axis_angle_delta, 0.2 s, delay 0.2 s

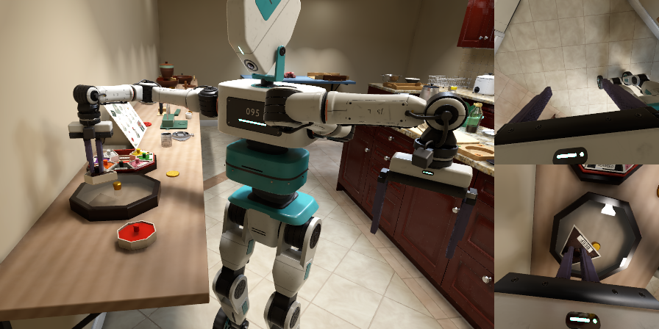R 381 -495 132, 1 0 -100, -72 69 -1, 18. L 330 500 221, 0 0 -100, 0 -100 0, 128. Base. Camera 977 512 587, -78 -50 -37, -55 84 4

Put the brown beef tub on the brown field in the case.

right position: -9.6 -8.5 0.0; rotation: 0.00 0.02 1.00 12.7; gripper: 1.2
left position: 0.0 0.0 0.0
base: 0.0 0.0 0.0
